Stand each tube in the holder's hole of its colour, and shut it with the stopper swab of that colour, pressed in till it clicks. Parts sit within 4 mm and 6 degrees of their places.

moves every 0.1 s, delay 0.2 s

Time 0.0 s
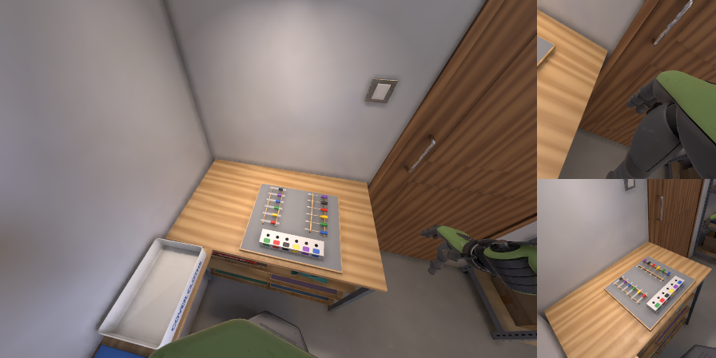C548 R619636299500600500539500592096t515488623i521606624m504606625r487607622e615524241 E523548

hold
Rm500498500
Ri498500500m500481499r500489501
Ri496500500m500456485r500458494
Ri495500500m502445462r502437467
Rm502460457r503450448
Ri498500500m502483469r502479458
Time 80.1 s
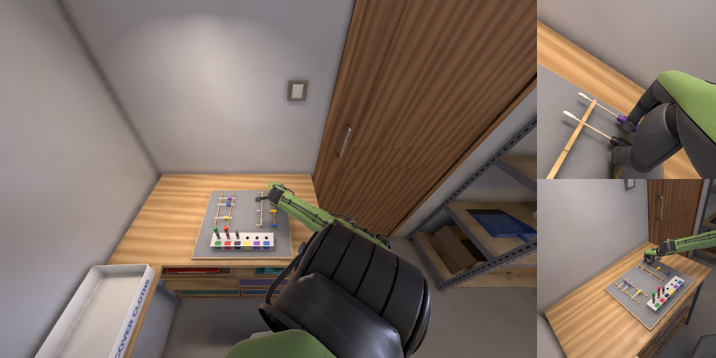C544 R504681399496598519502481598010t515529624i515565625m507544574r490540566e552620310 E449544

hold
hold
Rt500504500i501496500
Rt500505500i501495500
Ri501495500
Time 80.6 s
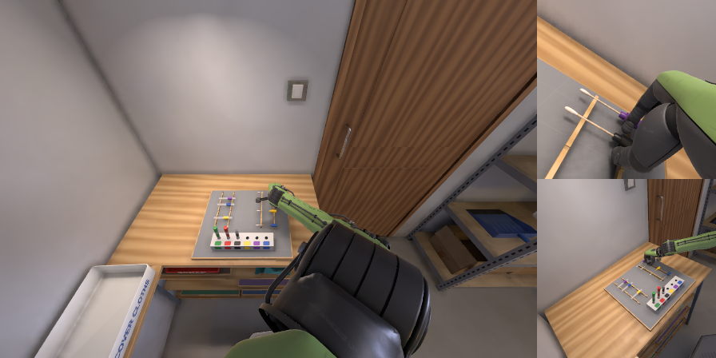C544 R504681399496598519502481598010t515529624i515564625m507544574r490540566e552620310 E449544

Rt499504500i500495500
Rt500501499i500498499
Rm500499499r500501499
Rm500499498r500501498
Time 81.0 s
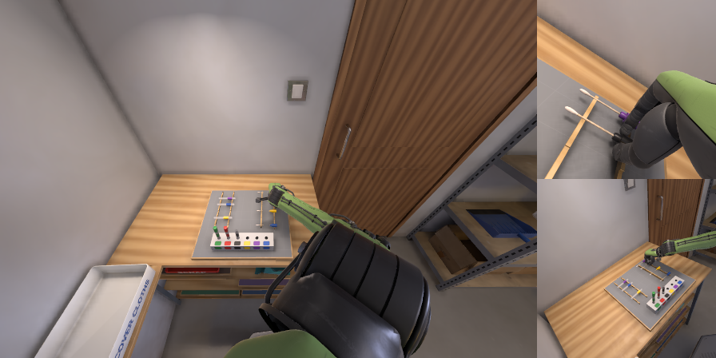C544 R504681399496598519502481598004t515533625i516560626m507544574r490540566e552620310 E449544

R500495500t500502500
R500490499502499500500
R497485497503495499500r500500499
R494484493504490497500m500500499
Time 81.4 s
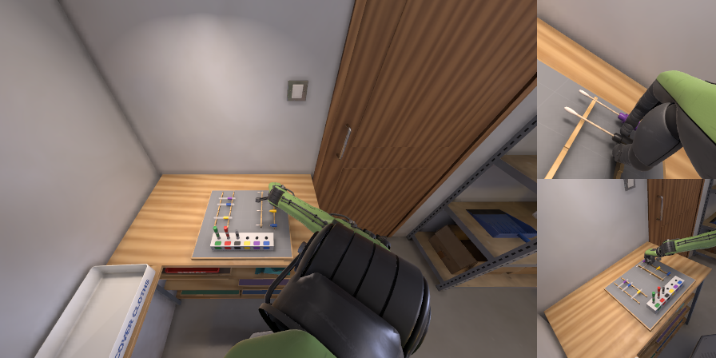C544 R504679399496598520501480598004t515532624i516560625m507543572r490541564e553620311 E449544

R490483489506484495500
R487485485507478493500
R484485481509472491500
R483485478511469489500
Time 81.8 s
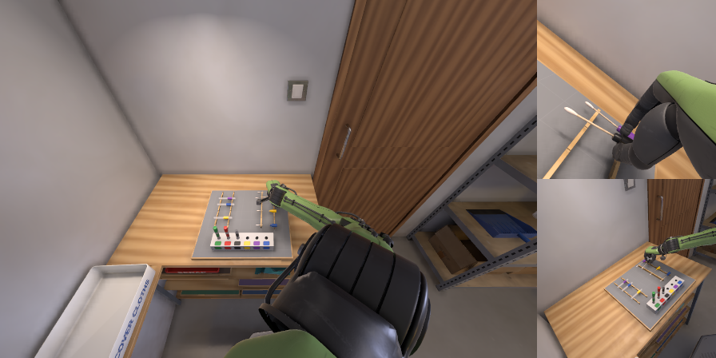C544 R500672396498596527479473594004t515533624i516560625m507543571r490541563e560617310 E449544

R482485475512467489500
R481485474514466489500
R482485473515466489500
R482485472516467489500
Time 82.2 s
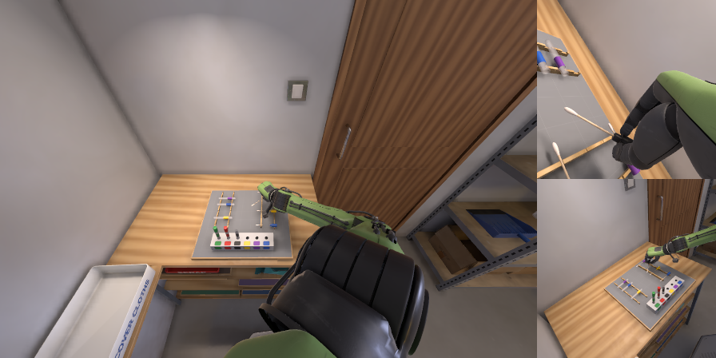C544 R493665387497590543435466567004t515533624i516560625m507543571r490541563e568611308 E449544

R483485471517468490500
R483485471518468491500
R484485471520469492500
R485485470521470493500
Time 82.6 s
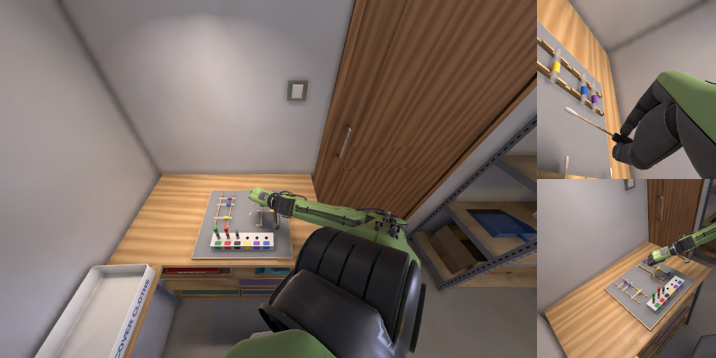C544 R484659376485578561408467520004t515533624i516560625m507543571r490541563e575606308 E449544

R485484469522470495500
R486484469523471497500
R486483468525473499500
R487483468526475500500
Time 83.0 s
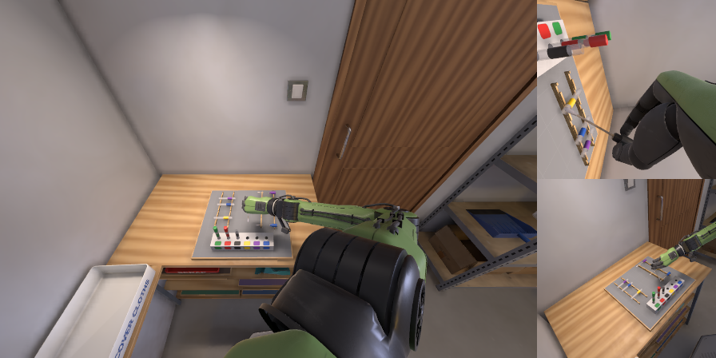C544 R477651363462558571408476470004t515533624i516560625m507543571r490541563e579601308 E449544

R488482467527477503500
R489482467527481505500
R491484468524486508500
R493488472521493509500
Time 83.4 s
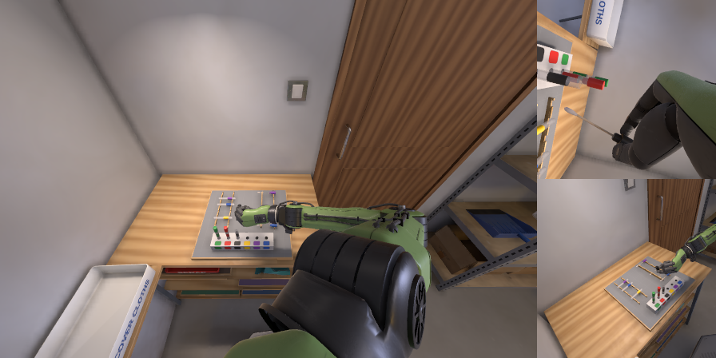C544 R471643349436528572424492436004t515533624i516560625m507543571r490541563e581600305 E449544

R494496479515501507500
R495503486509508504500
R497507493504509502500
R499507497501507501500
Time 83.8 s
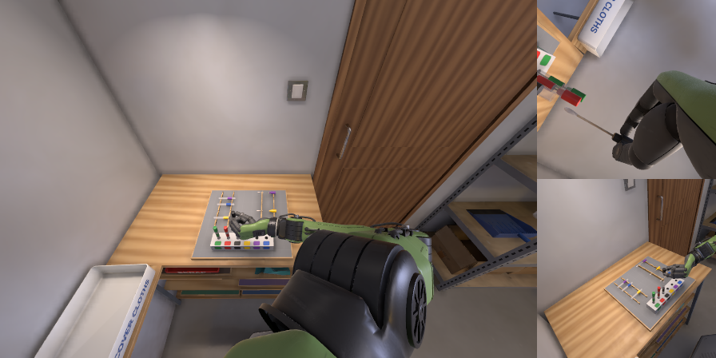C544 R468639340434505575425500434004t515533624i516560625m507543571r490541563e581610293 E449544

R500505500500504500500
hold
hold
hold
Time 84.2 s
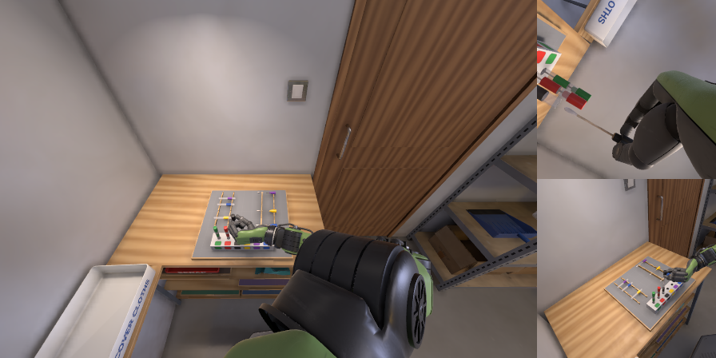C544 R468642340440504580420500439004t515533624i516560625m507543571r490541563e579614287 E449544

R499502500500502500500
R499504500499503501500
R499507499499504501500
R499508499500505500500
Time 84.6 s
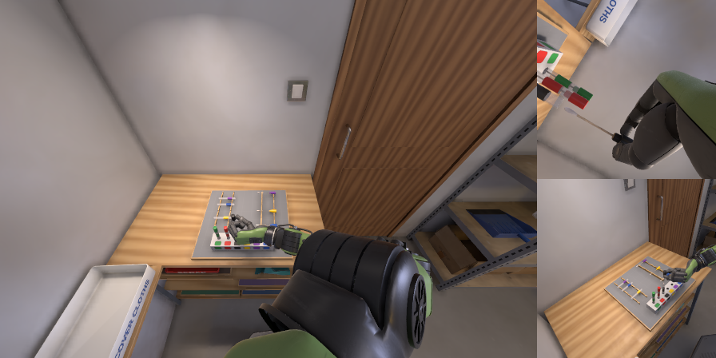C544 R468643340441504581419499441004t515533624i516560625m507543571r490541563e578616285 E449544

R499513500500507500500
R498517499500509500500
R498522499500509500500
R498524499500508500500
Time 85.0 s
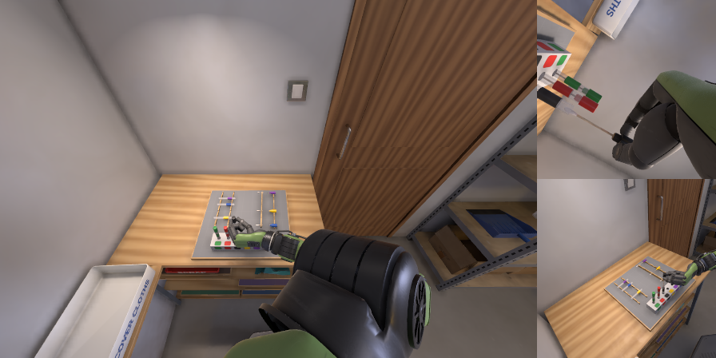C544 R468647340448504585415499448004t515533624i516560625m507543571r490541563e576620280 E449544

R498522499500507500500
R499518499500505500500
R500513500500503500500
R500509500
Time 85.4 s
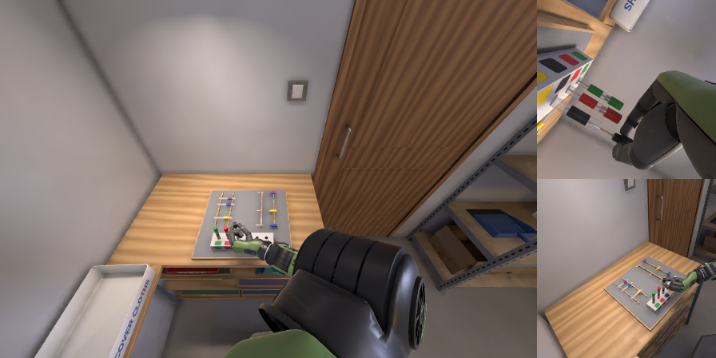C544 R468657340459503591409499459004t515533624i516560625m507543571r490541563e567628268 E449544

hold
hold
R500500500500500499500
R500500500
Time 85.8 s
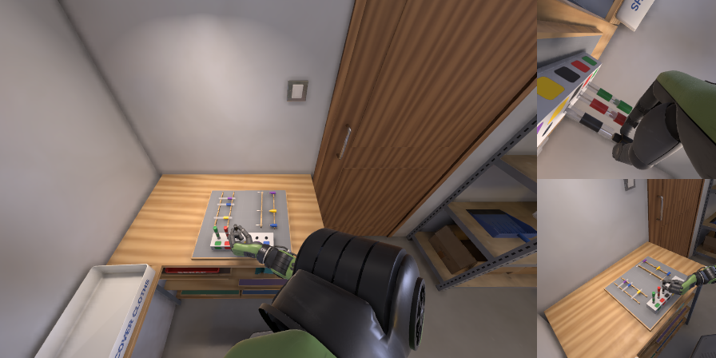C544 R468659340460503592408499460004t515533624i516560625m507543571r490541563e565629266 E449544

R500500500500500500500
hold
hold
R499500500
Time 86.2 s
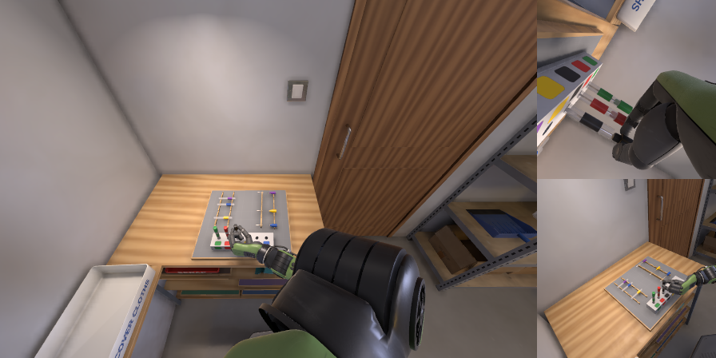C544 R468659340460503592408499460004t515533624i516560625m507543571r490541563e565629266 E449544

R499501499
R499503499500501500500
R499504499
hold
R500501500
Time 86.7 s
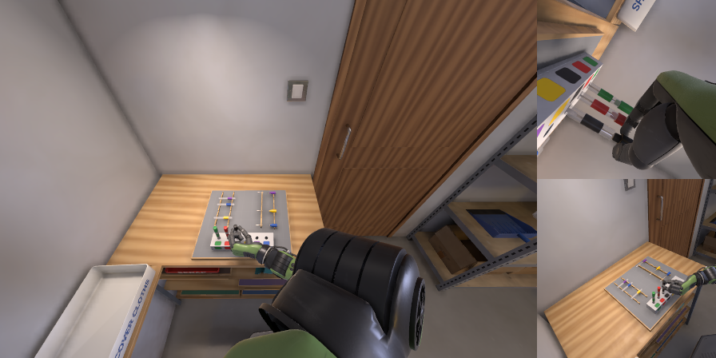C544 R467660340461503592408499461004t515533624i516560625m507543571r490541563e564630266 E449544

hold
hold
R500503500500501500500t500504499i500497500
R499506500t501508497i501493498m500500498r500500498
R499506500t501510497i501491497m500500497r500500497
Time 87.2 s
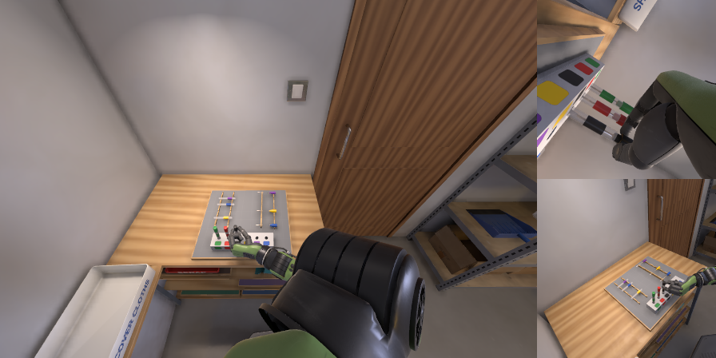C544 R467660340461503592408499461004t515533624i516560625m507543571r490541563e564630265 E449544

R500504500500501500500i501490497m500500497
R500503500m500500497r500500497
Rm500500497
Rm500500497r500501497
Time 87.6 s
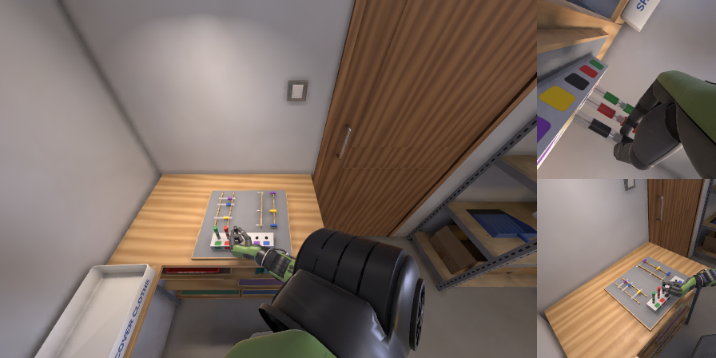C544 R467662340462503593407499462002t514534624i516559625m507543568r490541561e562631265 E449544

hold
Rt502507498i501493498m500500498
Rt501502499i501498499m500500501r500499501
Rt500499500i500501500
Rt500498500i500502500
Rt500497500i499503500
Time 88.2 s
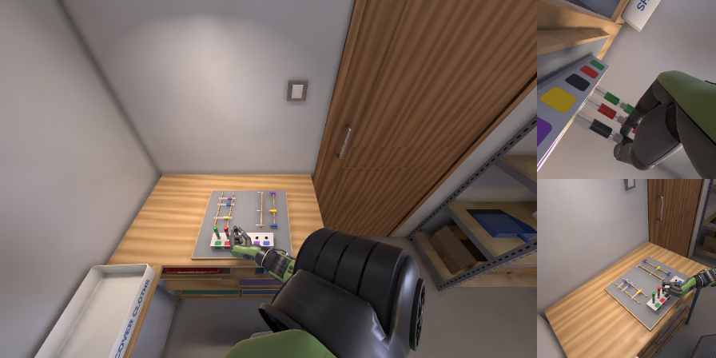C544 R467662340463503593407499463003t514533624i516560625m507544565r490541558e562631265 E449544

Rt500497500
Ri499503500m500500501r500500502
Rt501499500i500502500m500500504r500500504
R500499499m499500505r500500505
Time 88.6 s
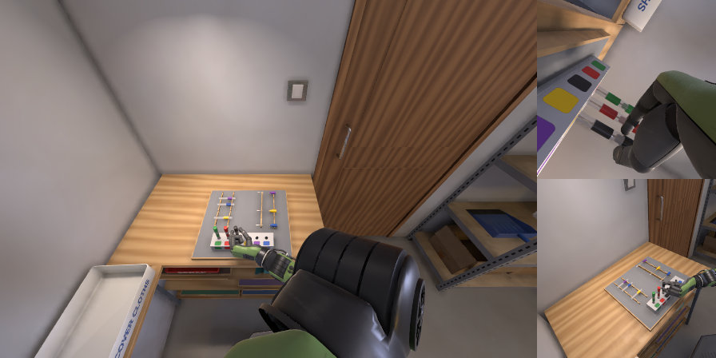C544 R467663340463503593407499463008t514530624i515563625m507544567r490541559e562631264 E449544

R501495498500499500500t501499501i500501500m499500505r500500505
R502489496500498500500m500499503
R502481497502496500500m500500502
R501474501505494502500m500501502r500500501
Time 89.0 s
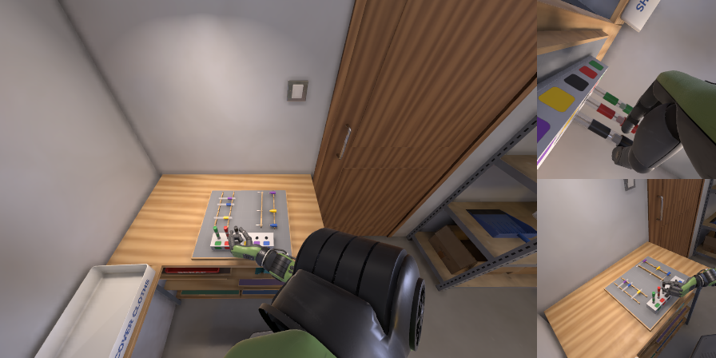C544 R468661339461503592408499461010t515529624i515565625m506543572r490541565e564630265 E449544

R493469511505493507500
R484468520501494513500
R473477526490498518500
R466487527478501521500
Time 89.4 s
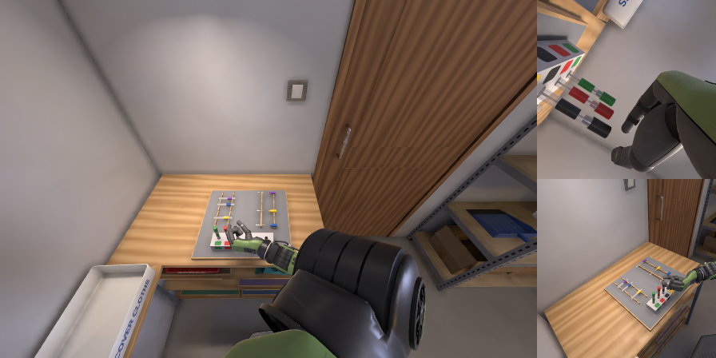C544 R464648343454495588412492453011t515529625i515565625m506544574r490541566e566628273 E449544

R463496523468503521500
R465501518463503518500
R472505515460503515500
R483508515458503512500
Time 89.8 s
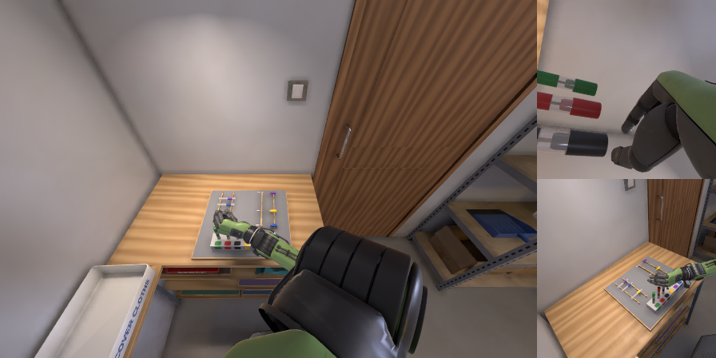C544 R451646353455518587419451468011t515529625i515565625m506544574r490541566e551635277 E449544

R495512517456505509500
R505514520457508507500
R510517521458512507500
R510519519459516508500
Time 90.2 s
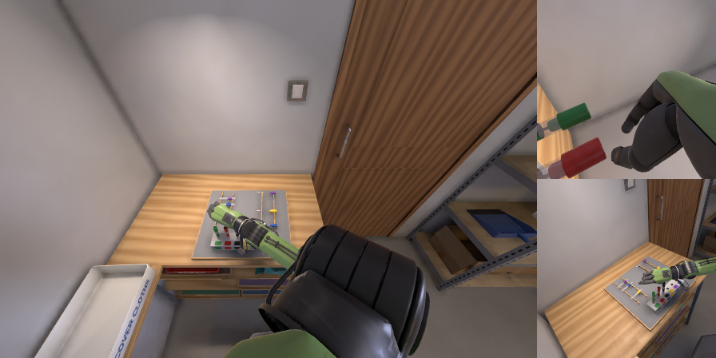C544 R447653359455560566427433512011t515529625i515565625m506544574r490541566e547635284 E449544

R508520517461520509500
R507521516463523510500
R507521515465524510500
R508521512468525510500
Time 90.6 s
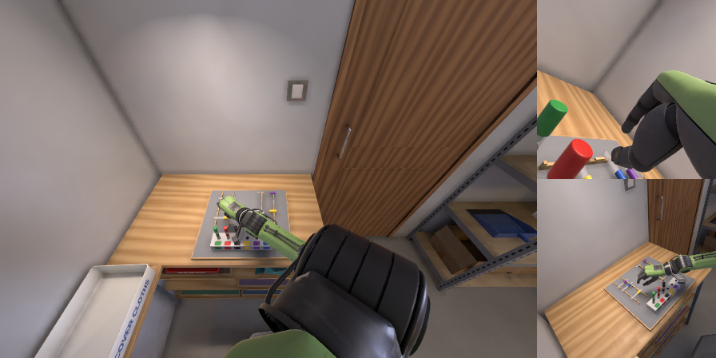C544 R451661364459582539442443559011t515529625i515565625m506544574r490541566e546633289 E449544

R509519510472524509500
R509516509477523508500
R509513508482519506500
R507510506486516504500
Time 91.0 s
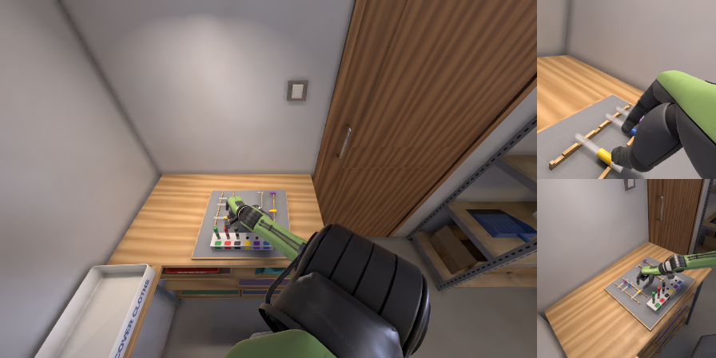C544 R455671368456589514480475595011t515529625i515565625m506544574r490541566e540634293 E449544

R505508504490512503500
R503505503494508502500
hold
R501500500
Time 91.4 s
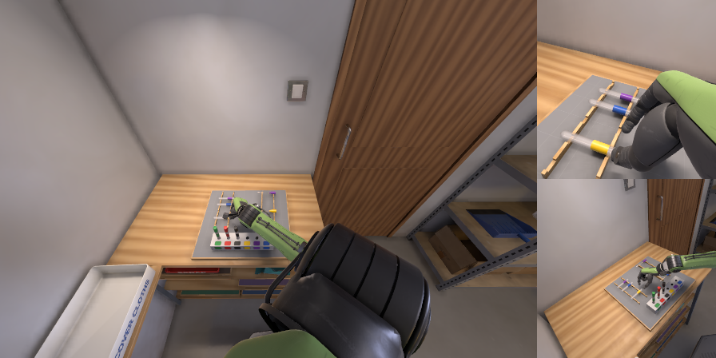C544 R457674370453588509498489599011t515529625i515565625m506544574r490541566e538634294 E449544

R500500500500500500500
R500500500
R499500500
R495500500499500500500
R489502500
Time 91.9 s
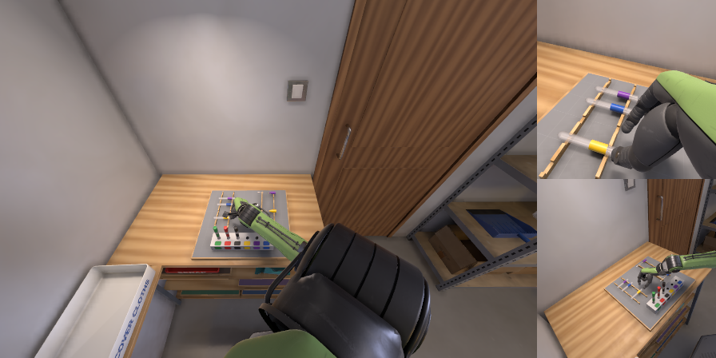C544 R457675370453588508500491600011t515529625i515565625m506544574r490541566e538634294 E449544

R482505500497500500500
R479508500496500500500
R480511500496500500500
R485513500497500500500
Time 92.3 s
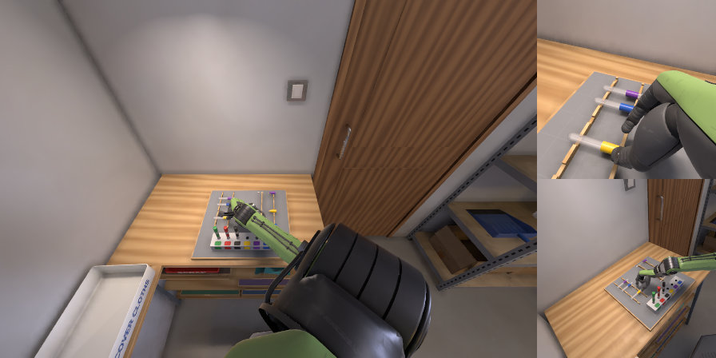C544 R450676370453588505500494600011t515529625i515565625m506544574r490541566e530635295 E449544

R491512500498500500500
R497510500499500500500
R499505500
R500502500
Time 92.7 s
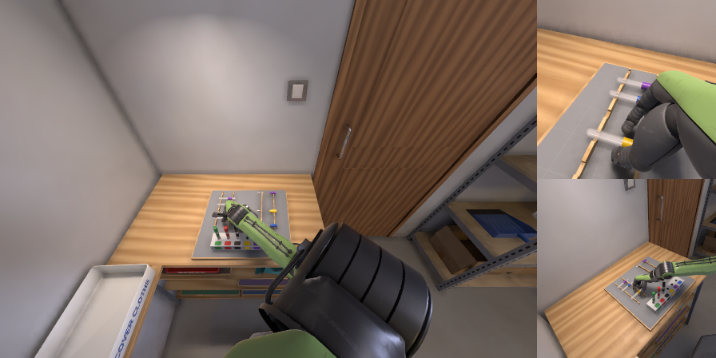C544 R446681370453588502500498600011t515529625i515565625m506544574r490541566e524635295 E449544

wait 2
Rt500506500i500495500
hold
Rt500506500i500495500
Rt500506500i501494500
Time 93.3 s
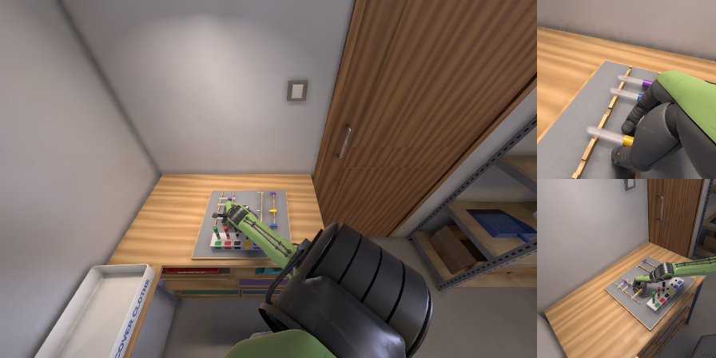C544 R446682370453588502500498600007t515532625i515563626m506544574r490541566e524635295 E449544

Rt500501499i501495500
Rt500503499i500497499
Rt500504499m500500499r500500499
Rm500500498r500500498
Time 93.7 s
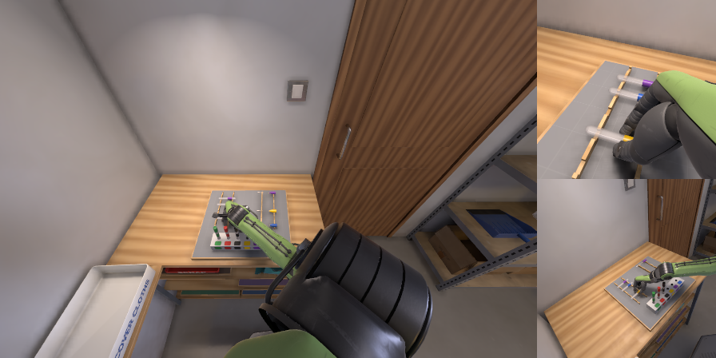C544 R446682370453588502500498600002t515534625i516559626m506544574r490541566e524635295 E449544

R500497500
R500492500
R502486499502499499500
R506482498505495497500
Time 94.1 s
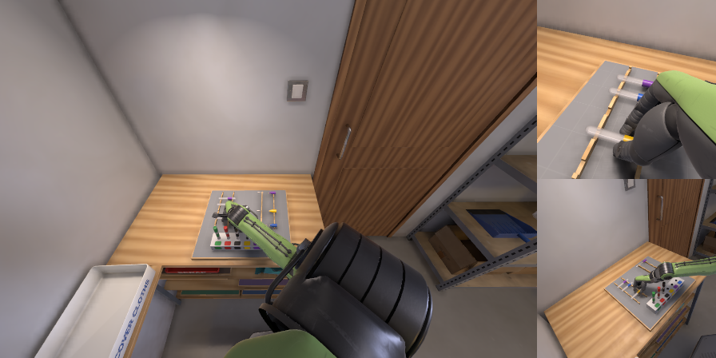C544 R446681370453588502500498600002t515535625i516559626m506544572r490541564e524635295 E449544

R511479495510490494500
R516479493514485491500
R521481490518481488500
R524482487521477486500
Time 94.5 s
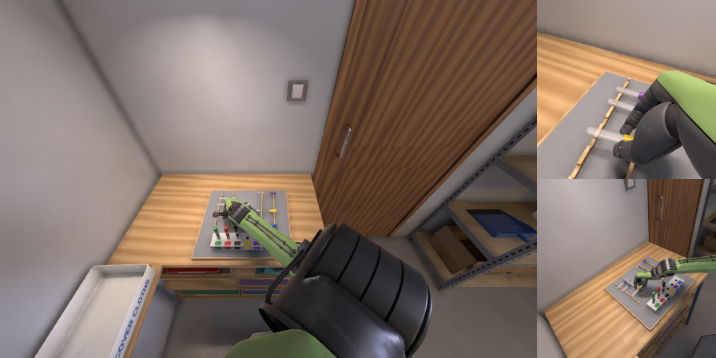C544 R449675369457590506493490599002t515535625i516559626m506544572r490541564e529635294 E449544

R526484484522475484500
R526485482523474482500
R525487482524474481500
R523488482524474481500
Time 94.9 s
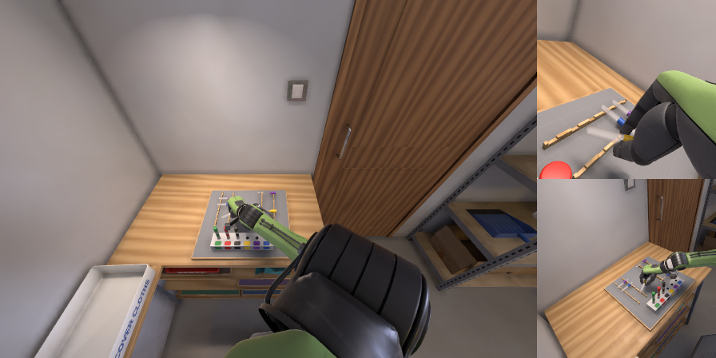C544 R459667365471593521459468585002t515535625i516559626m506544572r490541564e545633292 E449544

R522490482523474480500
R522491481523473479500
R521493481524473479500
R520494480523472479500
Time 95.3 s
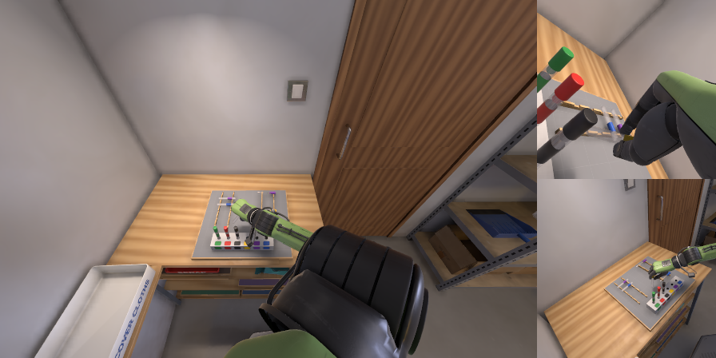C544 R470661359485588545422461550002t515535625i516559626m506544572r490541564e561626292 E449544

R518496479523472480500
R515498478523472481500
R510501477522475485500
R505504476520478490500
